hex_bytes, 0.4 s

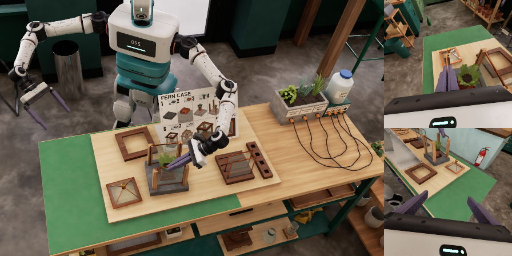R -486 1400 1233, 66 62 -42, -53 0 -85, 128. L 56 1405 996, -76 63 -17, -22 0 98, 2. Base. Camera 1600, 8 75 66, 99 -11 0

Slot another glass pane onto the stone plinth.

80080080080080080000F766804877800800800FF4800800800
